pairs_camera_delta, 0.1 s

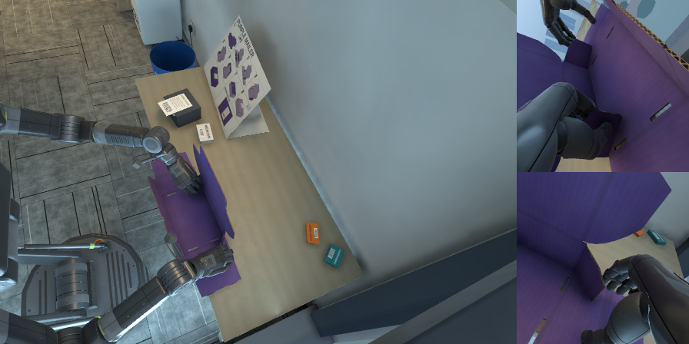R -148 273 1029, -11 27 96, 91 -35 21, 66, tips 15 6 125, 21 88 126, 4 85 125, -12 86 122, -27 87 109. L -244 55 1156, 26 37 89, -47 -76 45, 0, tips 20 -52 118, 16 -61 125, 4 -57 124, -12 -51 120, -25 -54 109. Base. Camera 1862, 14 -50 -86

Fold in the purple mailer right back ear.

R: position x=-14 y=-4 z=+0 rotation rx=-1.8 ry=+1.1 rz=-2.7 grip=-5 thumb thumb_x=+0 thumb_y=+3 thumb_z=+0 index index_x=+0 index_y=-4 index_z=+0 middle middle_x=+0 middle_y=-1 middle_z=+0 ring ring_x=+0 ring_y=-2 ring_z=+0 little little_x=+0 little_y=-1 little_z=+0 | L: position x=+0 y=+2 z=+5 rotation rx=-0.1 ry=-0.4 rz=-0.1 grip=+1 thumb thumb_x=-1 thumb_y=-19 thumb_z=-12 index index_x=+3 index_y=+23 index_z=-10 middle middle_x=+1 middle_y=+9 middle_z=-4 ring ring_x=+1 ring_y=+1 ring_z=-1 little little_x=-6 little_y=-2 little_z=+1 | base forward=+0 left=+0 turn_left=+0.0
